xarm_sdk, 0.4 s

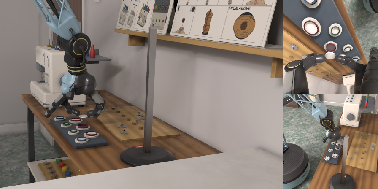R 724 4 63, 17 31 -94, -86 50 1, 25, tips 0 -27 158, 30 120 161, 0 21 160, -30 119 162. Camera 507 -1286 418, 31 93 -21, 95 -31 4
arm.set_servo_cartesian([723.6, 3.8, 62.5, 179.1, 20.6, -120.6])
arm.set_gripper_position(137)
arm.move_thumb(0.0, -26.7, 158.0)
arm.move_index(30.3, 119.6, 161.3)
arm.move_middle(0.0, 21.2, 160.5)
arm.move_ring(-30.3, 119.0, 162.1)

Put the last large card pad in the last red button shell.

arm.set_servo_cartesian([723.8, 3.6, 50.1, 179.1, 20.6, -120.6])
arm.set_gripper_position(120)
arm.move_thumb(0.0, -25.6, 157.5)
arm.move_index(30.3, 119.4, 160.8)
arm.move_middle(0.0, 19.4, 160.0)
arm.move_ring(-30.3, 122.1, 159.3)
